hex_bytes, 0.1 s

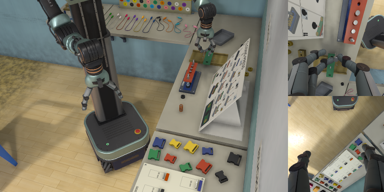R -225 780 832, 0 100 0, 90 0 44, 126, tips 0 -75 146, 12 74 147, -12 74 147. L 266 945 1369, 0 100 0, -97 0 24, 17, tips 0 12 145, 12 -33 147, -12 -12 147. Base. Camera 1102, -5 68 73, 100 8 0

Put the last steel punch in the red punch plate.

7FE8088008008008000008008008008008008008008008007FD7FA804800800800FB6800800800800800800800800800800800800
